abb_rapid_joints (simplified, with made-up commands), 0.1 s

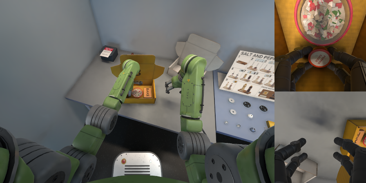R joints 5 -26 81 67 126 141 29, 497 -227 140, 21 1 -98, -3 100 0, 58, tips 19 -37 147, 18 37 147, -18 37 147, -18 -38 146. L joints -19 6 64 24 31 -120 59, 549 75 22, 0 17 -99, -100 1 0, 31, tips 18 23 146, 18 -24 146, -18 -23 146, -18 22 146. Torso joints 690. Base. Head 0 57. Camera 103 -1 723, 54 0 -84, 0 -100 0
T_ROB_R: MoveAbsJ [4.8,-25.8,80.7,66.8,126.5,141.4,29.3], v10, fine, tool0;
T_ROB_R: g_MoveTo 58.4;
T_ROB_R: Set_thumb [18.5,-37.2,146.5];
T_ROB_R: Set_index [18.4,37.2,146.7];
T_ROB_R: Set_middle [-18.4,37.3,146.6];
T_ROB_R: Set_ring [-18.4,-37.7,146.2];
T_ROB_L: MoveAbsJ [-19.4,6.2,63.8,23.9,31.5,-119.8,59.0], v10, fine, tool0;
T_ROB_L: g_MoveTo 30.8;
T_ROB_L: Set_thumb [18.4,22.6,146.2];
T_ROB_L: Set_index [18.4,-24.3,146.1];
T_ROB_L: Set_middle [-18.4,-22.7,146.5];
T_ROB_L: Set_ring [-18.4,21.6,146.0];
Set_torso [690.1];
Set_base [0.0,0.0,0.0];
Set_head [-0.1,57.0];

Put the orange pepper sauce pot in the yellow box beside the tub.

T_ROB_R: MoveAbsJ [5.1,-22.6,82.2,61.2,126.8,142.1,21.8], v300, fine, tool0;
T_ROB_R: g_MoveTo 37.9;
T_ROB_R: Set_thumb [18.5,-25.2,146.5];
T_ROB_R: Set_index [18.4,25.2,146.7];
T_ROB_R: Set_middle [-18.4,25.3,146.6];
T_ROB_R: Set_ring [-18.4,-25.7,146.2];
T_ROB_L: MoveAbsJ [-19.4,6.3,63.8,23.8,31.5,-119.8,59.0], v10, fine, tool0;
T_ROB_L: g_MoveTo 30.3;
T_ROB_L: Set_thumb [18.4,23.6,146.2];
T_ROB_L: Set_index [18.4,-25.3,146.1];
T_ROB_L: Set_middle [-18.4,-23.7,146.5];
T_ROB_L: Set_ring [-18.4,22.6,146.0];
